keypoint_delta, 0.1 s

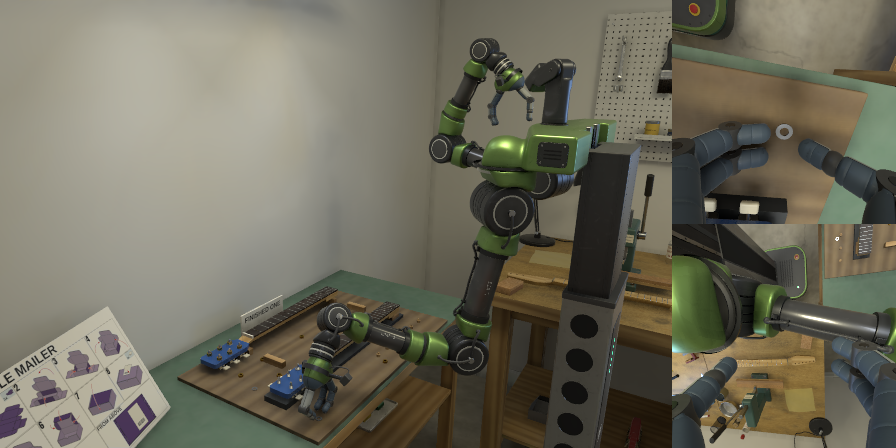R 556 125 1697, 12 98 -13, -81 17 56, 90, tips 0 -54 146, 12 53 147, -12 53 147. L -41 792 1108, -3 100 -5, -48 -6 -87, 24, tips 0 21 130, 12 -20 131, -12 -20 131. Base. Camera 1672, 0 27 96, 100 -1 0

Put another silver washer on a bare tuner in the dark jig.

R500500500503499497496501502t500500500i500500500m500500500 L500506500501499500501499500t500500500i500500500m500500500 B500500500
